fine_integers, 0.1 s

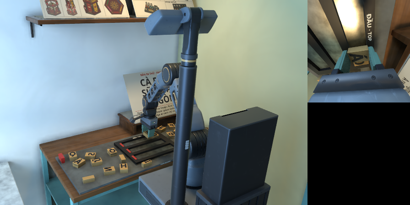R 528 -55 63, 7 0 -100, 99 8 7, 49. Base. Camera -711 695 790, 79 -50 -35, -52 -85 4
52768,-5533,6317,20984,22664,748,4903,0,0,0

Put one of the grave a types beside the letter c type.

52802,-5516,6071,20996,22646,759,4002,24,0,0
